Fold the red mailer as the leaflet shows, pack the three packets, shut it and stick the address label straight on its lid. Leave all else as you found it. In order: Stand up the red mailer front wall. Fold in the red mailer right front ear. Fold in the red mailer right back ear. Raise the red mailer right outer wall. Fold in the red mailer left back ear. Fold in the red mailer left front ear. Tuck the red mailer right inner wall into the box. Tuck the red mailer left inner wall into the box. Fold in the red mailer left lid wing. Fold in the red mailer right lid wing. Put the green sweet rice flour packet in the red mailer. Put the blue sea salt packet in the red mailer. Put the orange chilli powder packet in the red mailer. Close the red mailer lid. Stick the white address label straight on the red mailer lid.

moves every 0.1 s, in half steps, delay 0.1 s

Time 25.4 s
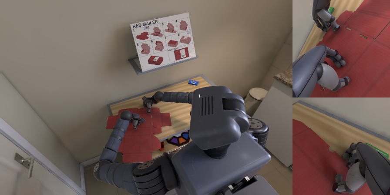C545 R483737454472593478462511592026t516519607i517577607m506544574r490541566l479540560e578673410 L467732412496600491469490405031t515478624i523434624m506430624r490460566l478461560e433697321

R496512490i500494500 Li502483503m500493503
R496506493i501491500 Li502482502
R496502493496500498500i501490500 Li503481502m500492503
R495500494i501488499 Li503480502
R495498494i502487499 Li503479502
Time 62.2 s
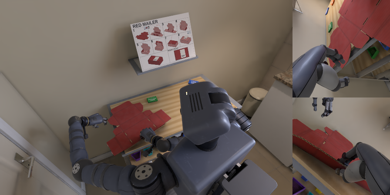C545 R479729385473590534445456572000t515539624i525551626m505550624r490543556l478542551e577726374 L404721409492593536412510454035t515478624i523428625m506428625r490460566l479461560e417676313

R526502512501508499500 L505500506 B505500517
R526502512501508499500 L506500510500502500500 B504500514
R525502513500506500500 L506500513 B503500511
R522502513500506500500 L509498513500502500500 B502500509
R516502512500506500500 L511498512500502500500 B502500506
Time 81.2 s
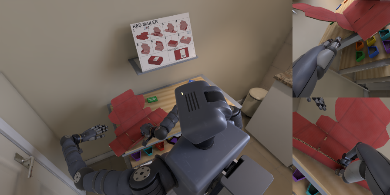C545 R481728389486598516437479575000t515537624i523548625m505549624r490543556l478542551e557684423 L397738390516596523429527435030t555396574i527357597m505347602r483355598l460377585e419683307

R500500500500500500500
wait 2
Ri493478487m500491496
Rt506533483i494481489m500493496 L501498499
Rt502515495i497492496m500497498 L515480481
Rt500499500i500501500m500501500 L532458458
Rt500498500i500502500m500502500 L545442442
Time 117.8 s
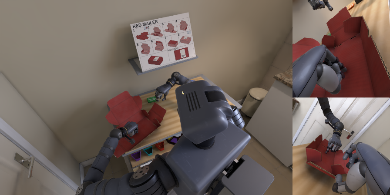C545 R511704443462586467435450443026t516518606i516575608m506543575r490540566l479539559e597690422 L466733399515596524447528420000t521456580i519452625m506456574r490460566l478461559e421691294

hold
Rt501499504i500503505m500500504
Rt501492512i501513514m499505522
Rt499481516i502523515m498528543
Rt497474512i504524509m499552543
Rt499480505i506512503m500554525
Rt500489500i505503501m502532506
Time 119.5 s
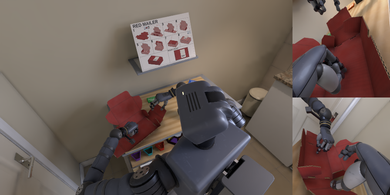C545 R504703425456589489413454480060t515508625i523582626m506583625r490540566l479539559e618691414 L467733399515596524446528420000t521456580i518453624m506456574r490460566l478461559e421692294

R473506439498544494500t500509500i500495500m500495500e483538481
R470506441496546490500t500502499i500496499m500497499 Li501511495
R471510443494550478500t500499500i500498500m500499500e415570482
R472514442491556465500t500503500i500498500m500498500e376562495 Li502511495
R480524441494560466500t501516497i499493499m500493498r500501498l500500499e361556487
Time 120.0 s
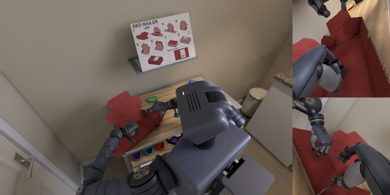C545 R498705408464593505409463519042t515517624i523574625m506574625r490540566l479539559e610702409 L467733399515596523446528420000t521456580i517453624m506456574r490460566l478461559e421692294

R494534439502560472500t500505499i500497499m500498499r500501500l500499500
R506540441509556492500t500498500i500502500m500501500l500500501
R510542448516550515500i501504501r500500501
R511544455521544530500m500502501e522548425
R508530469518530524500e522528449
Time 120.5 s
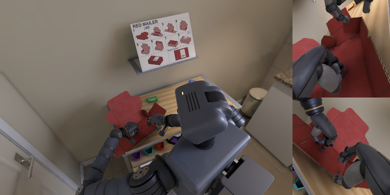C545 R497713394482597517424476560034t515523624i523572625m506572624r490541566l478539560e587717398 L467733399515596524446528420000t521456580i517452624m506456574r490460566l478461559e421692294

Re510510478
R496502501
hold
hold
R492520512 L492504491
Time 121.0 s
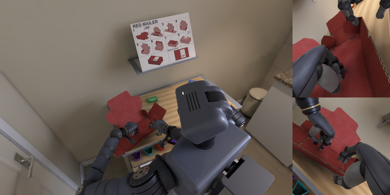C545 R498717389474592530439460569037t515521624i524573626m506573625r490540566l478539560e590720391 L467733399515596524446528420000t521456580i517453624m506456574r490460566l478461559e421692294

R487536522 L488482487
R484540525 L477452480i502509496
R486534520 L468430470i498494503
R486532518499500501500 L456428456503500500500i498492504
R486532515 L442434450510496499500i499493503
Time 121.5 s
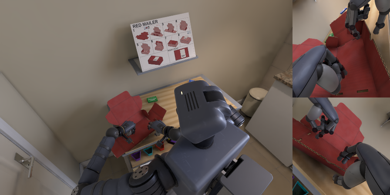C545 R495725394474592530439460569037t515521624i524573626m506573625r490540566l478539560e593720392 L462725395514597521446526420000t521456580i519461621m506456574r490460566l478461559e418687290

R490520509 L428456446523490499500i499496501
L420476443537486497500i500498501
R500500500 L423486446541486498500i500498501
L427490450540486500500
L443494465531488499500
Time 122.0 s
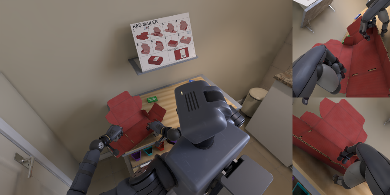C545 R493729396474592529439461569037t515521624i524573626m506573625r490540566l478539560e594719392 L444713381513588545453545424000t521456580i518454624m506456574r490460566l478461559e417677264

L468500482516492500500
hold
hold
hold
hold
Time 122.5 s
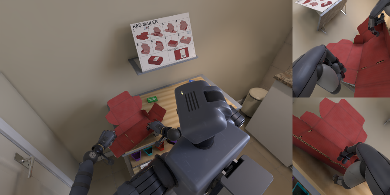C545 R493729396474592529439461569037t515521624i524573626m506573625r490540566l478539560e594719392 L436712377510581558458556429000t521456580i518453624m506456574r490460566l478461559e420676255

hold
R501500499 L500502500
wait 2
R501500499
hold
Rt500503500i500496500m500497500
Rt500505500i500494500m500495500
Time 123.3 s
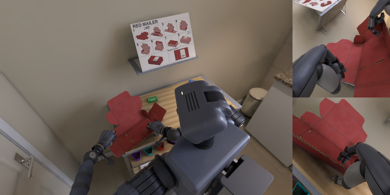C545 R494729396474592529439461569037t515521624i524573626m506573625r490540566l478539560e594719392 L436712377510581557458556428000t521456580i518453624m506456574r490460566l478461559e420676255

Ri500494500
Rt500504500i500494500m500495500
Rt500503500i500494500m500495500
Rt500503500i500494500m500495500
Rt499503500i500494500m500495500
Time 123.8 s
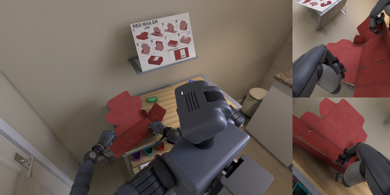C545 R494729396474592529439461569022t516527624i524563626m506565625r490540566l478539560e594719392 L436712377510581557458556428000t521456580i518453624m506456574r490460566l478461559e420676255

Rt499503500i500494500m500495500
Rt500504500i500494500m500495500
Rt500504500i500494499m500495500
Rt500504500i500494499m500495500
Rt500504500m500495500
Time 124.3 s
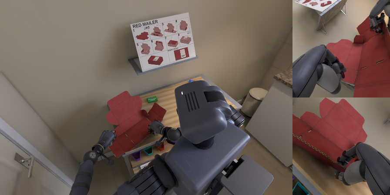C545 R494729396474592529439461569008t515532624i524554625m506557625r490540566l478539560e594719392 L436712377510581557458556428000t521456580i518453624m506456574r490460566l478461559e420676255

Rt500504500i499500500m500495500
Rt500504500i499501500m500495500
Rt500504500
Rt500504499i500498499m500497498
Rt502518493i498490496m499490494r500500498l501500498
Rt504531485i496484493m498484490r500500497
Rt505536480i496483491m498482488r500500497l501500497
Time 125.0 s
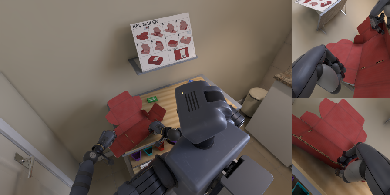C545 R494729396474592529439461569000t515538624i524552625m506552625r490540566l479539559e594719392 L436712377510581557458556428000t521456580i518453624m506456574r490460566l478461559e420676255

Ri496483492m498482489r500500497
Rr500500497l500500497
Rr500500497
R500500500r500500497l500500498
Rr500501497l500501498
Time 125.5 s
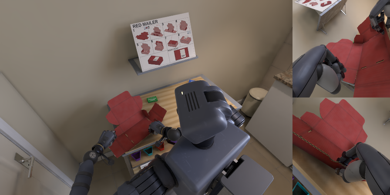C545 R494729396474592529439460569000t516539624i525551625m506551625r490540561l479540555e594719392 L436712377510581557458556428000t521456580i518453624m506456574r490460566l478461559e420676255

R496500504493500493500e484496512 L490506509
R488500513476500479500r500501498l500501498e453494523 L469518528
R485502519468500470500 L449528542e500540545
R488508513474500477500 L442532549e501542552
R494512508487500488500r499501499l500501499 L442532549e501540555
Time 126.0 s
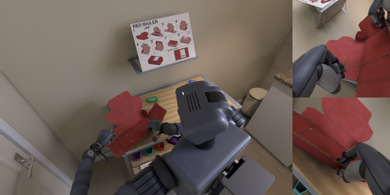C545 R493728397485597517436478573000t516539624i525550625m506551625r490541557l478541552e587718395 L430715382510581557458556428000t521456580i518453624m506456574r490460566l478461559e420682261

R498514504495500494500 L445532549e504538558
L455526540e503528548
L476514521
R499514501
hold
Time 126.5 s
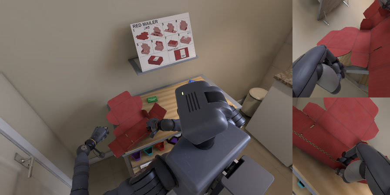C545 R492728398490599511435485574000t516539624i525550625m506550624r490542556l478542551e584718396 L418722392510581557458556429000t521456580i518453624m506456574r490460566l478461559e421690273

L499500501
Le506508500
Le515524502
Le524538506
Rm499484491r500501499 Le529544509
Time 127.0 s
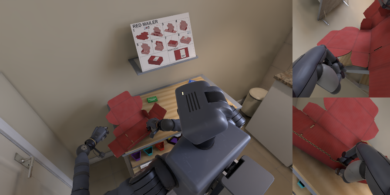C545 R492728398490599511435485574000t516539624i525550625m506550624r490542556l478542551e584718396 L418722392510581558458556429000t521456580i518453624m506456574r490460566l478461559e423692273

Le533546513
Le536546516
L499502501500500500500e537546521
Le540546524
hold
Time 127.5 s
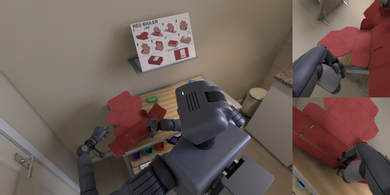C545 R492728398490599511435485574000t515539624i525550625m505550625r490543556l478542551e584718396 L418722392510581558458556429000t521456580i518453624m506456574r490460566l478461559e431704277

hold
hold
L508524515
L518544527500502500500
L530548540
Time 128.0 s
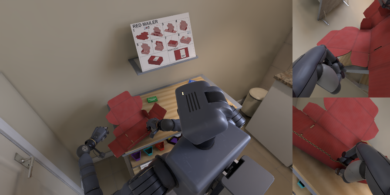C545 R492728398490599511435485574000t515539624i525550625m505550625r490543556l478542551e584718396 L419724393510581558458556429000t521456580i518453624m506456574r490460566l478461559e435708280

L536534540500500503500
L532506515502494509500
L534482484505490514500i499497501
L547474469506486522500e520506435
Ri494483491 L561474473504486523500i499496501
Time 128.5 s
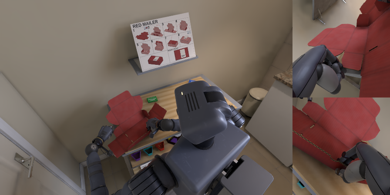C545 R492728398490599511435485574000t515539624i525550625m505550625r490543556l478542551e584718396 L425727397503580560457555428000t521456580i518455624m506456574r490460566l478461559e439711280

L567476486495490518500i499495501
L561478497487496512500
L555484510480498507500
L549490526477498507500i499495502
L541498541477496504500
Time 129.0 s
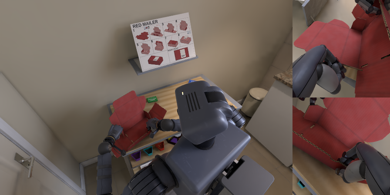C545 R492728398490599511435485574000t515539624i523550625m505550625r490543556l478542551e584718396 L441721394487583554455543422000t521456580i517454624m506456574r490460566l478461559e441712275

L534506547479496500500
L524514548479498497500
L515520548480498496500
L506528549482498495500i499497501
L499530541483498496500
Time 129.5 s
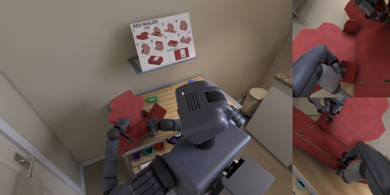C545 R492728398490599511435485574000t515539624i523550625m505550625r490543556l478542551e584718396 L449723404485592536457527414000t521456580i517450625m506456574r490460566l478461559e442714294

L496520525489498496500i500499500
L498504507497498500500
L500484484507502502500
L493466468517504504500i500501500e498506456
L475450472520502504500
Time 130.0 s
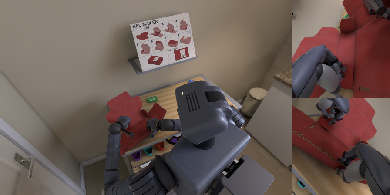C545 R492728398490599511435485574000t515539624i523550625m505550625r490543556l478542551e584718396 L449726408486594530458522412000t521456580i517449625m506456574r490460566l478461559e442713300

L460444485518502503500
L452448497515502502500i500502499
L457460503511502501500
L473478505
L490494504501500501500i500501500
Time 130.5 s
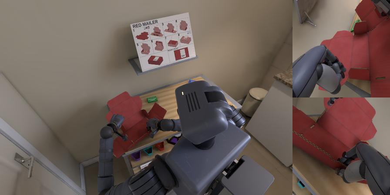C545 R492728398490599511435485574000t515539624i523550625m505550625r490543556l478542551e584718396 L440712404485588545455534417000t521456580i517452624m506456574r490460566l478461559e438711293

Li500502500
L500502503500500500500i500501500
Rt504536480 Li500499500
hold
L502502493496500498500i500499500
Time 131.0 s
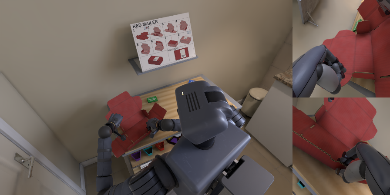C545 R492728398490599511435485574000t515539624i523550625m505550625r490543556l478542551e584718396 L439711405484588546455535418000t521456580i517453624m506456574r490460566l478461559e437710293

L517498461480502496500
L533496431466504492500i500498501
L539494415459504490500
L539494412458506492500
L539496415458506492500
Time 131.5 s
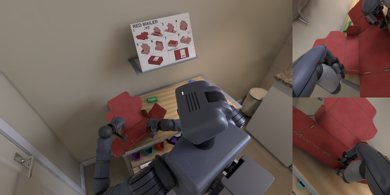C545 R492728398490599511435485574000t515539624i523550625m505550625r490543556l478542551e584718396 L445711392489595528455520413000t521456580i518453624m506456574r490460566l478461559e433707289

L539498415459504490500e482482492
L541504413464504492500e490490482
L541512416472504493500
L539528423483502496500
L534544438
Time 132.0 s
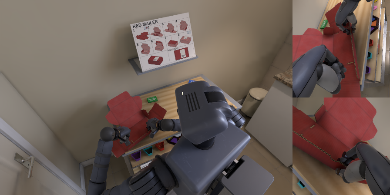C545 R492728398490599511435485574000t515539624i523550625m505550625r490543556l478542551e583718396 L455710369495600499452496412000t521456580i518452625m506456574r490460566l478461559e429703284

L517566477
L498574513
L478546530500496497500
L465508533501492499500
L468488542503490500500
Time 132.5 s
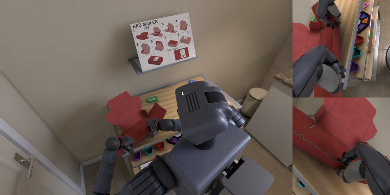C545 R492728398490599511435485574000t515539624i523550625m505550625r490543556l478542551e583718396 L459725362497600494452493412000t521456580i518452625m506456574r490460566l478461559e433706274

L477486550503490500500
L488488556503488497500i499499500
L498492558503486497500
L512494556504486499500e517518552
L525496550504486499500e523520547
